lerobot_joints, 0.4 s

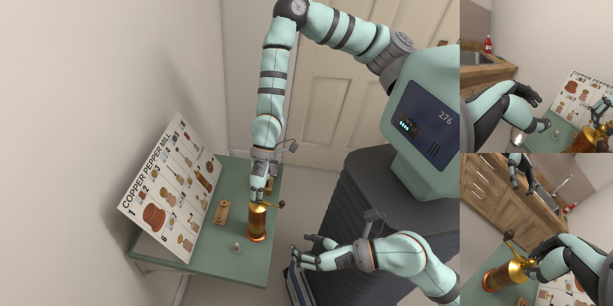R joints 113 39 -131 107 35 -7 87, 445 -44 1054, 1 0 -100, 53 85 0, 12, tips 13 25 104, 20 51 105, 6 50 105. L joints 0 37 -26 139 20 -63 122, 393 131 1086, 44 -77 -47, -87 -50 0, 32, tips 13 -17 105, 20 -62 105, 6 -61 105. Torso joints 389. Base. Camera 595 397 1686, -12 -70 -70, -98 20 -3
{"right_j1.pos": 112.8, "right_j2.pos": 39.2, "right_j3.pos": -131.2, "right_j4.pos": 106.7, "right_j5.pos": 35.2, "right_j6.pos": -7.0, "right_j7.pos": 86.9, "right_grip.pos": 15, "right_thumb_x.pos": 13.4, "right_thumb_y.pos": 25.5, "right_thumb_z.pos": 104.1, "right_index_x.pos": 19.8, "right_index_y.pos": 51.4, "right_index_z.pos": 105.5, "right_middle_x.pos": 5.7, "right_middle_y.pos": 49.6, "right_middle_z.pos": 105.0, "left_j1.pos": -0.4, "left_j2.pos": 37.5, "left_j3.pos": -25.8, "left_j4.pos": 138.6, "left_j5.pos": 19.6, "left_j6.pos": -63.0, "left_j7.pos": 122.3, "left_grip.pos": 40, "left_thumb_x.pos": 12.7, "left_thumb_y.pos": -16.8, "left_thumb_z.pos": 104.6, "left_index_x.pos": 20.0, "left_index_y.pos": -61.7, "left_index_z.pos": 105.3, "left_middle_x.pos": 5.7, "left_middle_y.pos": -61.3, "left_middle_z.pos": 105.0, "t1.pos": 389.4, "forward.pos": 0.0, "left.pos": 0.0, "turn_left.pos": 0.0}

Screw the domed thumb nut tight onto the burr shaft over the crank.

{"right_j1.pos": 110.7, "right_j2.pos": 32.4, "right_j3.pos": -134.5, "right_j4.pos": 85.7, "right_j5.pos": -0.1, "right_j6.pos": 43.6, "right_j7.pos": 60.5, "right_grip.pos": 0, "right_thumb_x.pos": 13.2, "right_thumb_y.pos": 33.8, "right_thumb_z.pos": 101.6, "right_index_x.pos": 18.9, "right_index_y.pos": 46.8, "right_index_z.pos": 103.5, "right_middle_x.pos": 4.6, "right_middle_y.pos": 45.7, "right_middle_z.pos": 103.1, "left_j1.pos": -0.3, "left_j2.pos": 37.4, "left_j3.pos": -25.8, "left_j4.pos": 138.6, "left_j5.pos": 19.6, "left_j6.pos": -63.1, "left_j7.pos": 122.3, "left_grip.pos": 40, "left_thumb_x.pos": 12.8, "left_thumb_y.pos": -16.9, "left_thumb_z.pos": 104.6, "left_index_x.pos": 20.0, "left_index_y.pos": -61.9, "left_index_z.pos": 105.3, "left_middle_x.pos": 5.9, "left_middle_y.pos": -61.3, "left_middle_z.pos": 105.3, "t1.pos": 389.3, "forward.pos": -0.1, "left.pos": 0.0, "turn_left.pos": 0.0}
